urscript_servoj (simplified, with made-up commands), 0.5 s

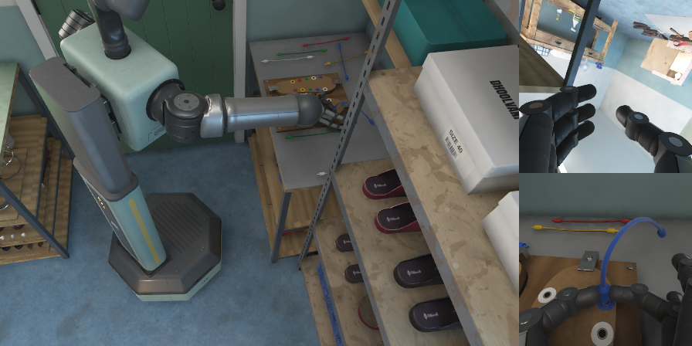R joints 82 35 -129 85 -16 -69 -125, 724 -336 835, 83 -44 -36, -45 -89 4, 6, tips 0 -14 129, 23 77 145, 0 10 131, -23 77 146. L joints 36 26 -138 66 -68 43 -126, -80 305 652, -99 -9 -6, 11 -95 -30, 22, tips 0 21 145, 23 -19 147, 0 -19 147, -23 -19 147. Torso joints 728. Base. Camera -338 -839 2089, 42 34 -84, 68 -73 4
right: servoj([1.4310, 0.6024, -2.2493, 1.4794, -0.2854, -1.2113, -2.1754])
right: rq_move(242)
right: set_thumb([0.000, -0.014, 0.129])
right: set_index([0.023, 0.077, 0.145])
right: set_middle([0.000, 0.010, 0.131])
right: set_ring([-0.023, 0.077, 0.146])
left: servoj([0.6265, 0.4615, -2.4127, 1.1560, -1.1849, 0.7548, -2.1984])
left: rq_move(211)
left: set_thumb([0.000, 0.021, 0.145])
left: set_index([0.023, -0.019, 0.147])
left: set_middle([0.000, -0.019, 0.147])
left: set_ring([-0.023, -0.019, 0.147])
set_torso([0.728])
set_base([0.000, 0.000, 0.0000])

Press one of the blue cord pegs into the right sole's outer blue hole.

right: servoj([1.4153, 0.5834, -2.2639, 1.4492, -0.2681, -1.2025, -2.1677])
right: rq_move(255)
right: set_thumb([0.000, 0.001, 0.118])
right: set_index([0.023, 0.078, 0.145])
right: set_middle([0.000, -0.014, 0.113])
left: servoj([0.6271, 0.4607, -2.4132, 1.1552, -1.1861, 0.7565, -2.1991])
left: set_index([0.023, -0.018, 0.147])
left: set_middle([0.000, -0.018, 0.147])
left: set_ring([-0.023, -0.018, 0.147])
set_base([0.000, 0.000, 0.0002])
